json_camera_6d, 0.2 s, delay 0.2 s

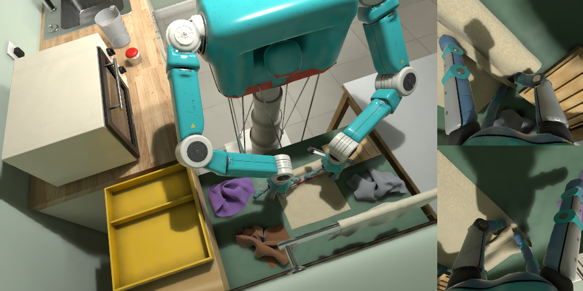R 230 169 1021, 15 46 88, -34 -81 48, 22, tips 0 -18 123, 96 0 109, 0 18 123, -90 0 114. L 430 99 1027, 15 46 88, -27 -83 48, 23, tips 0 18 123, 94 0 111, 0 -18 123, -96 0 109. Base. Camera 1773, -14 -46 -88
{"right": {"position": [0.230, 0.169, 1.021], "rotation": [-0.929, 0.368, -0.037, -0.340, -0.811, 0.477], "gripper": 0.022, "thumb": [0.000, -0.018, 0.123], "index": [0.096, 0.000, 0.109], "middle": [0.000, 0.018, 0.123], "ring": [-0.090, 0.000, 0.114]}, "left": {"position": [0.430, 0.099, 1.027], "rotation": [-0.951, 0.309, -0.001, -0.271, -0.834, 0.481], "gripper": 0.023, "thumb": [0.000, 0.018, 0.123], "index": [0.094, 0.000, 0.111], "middle": [0.000, -0.018, 0.123], "ring": [-0.096, 0.000, 0.109]}, "base": [0.000, 0.000, 0.000]}

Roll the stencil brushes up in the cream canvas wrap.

{"right": {"position": [0.228, 0.167, 1.015], "rotation": [-0.929, 0.368, -0.037, -0.340, -0.811, 0.477], "gripper": 0.022, "thumb": [0.000, -0.018, 0.123], "index": [0.096, 0.000, 0.109], "middle": [0.000, 0.018, 0.123], "ring": [-0.093, 0.000, 0.111]}, "left": {"position": [0.431, 0.098, 1.021], "rotation": [-0.951, 0.309, -0.001, -0.271, -0.834, 0.481], "gripper": 0.023, "thumb": [0.000, 0.018, 0.123], "index": [0.097, 0.000, 0.108], "middle": [0.000, -0.019, 0.123], "ring": [-0.096, 0.000, 0.109]}, "base": [0.000, 0.000, 0.001]}
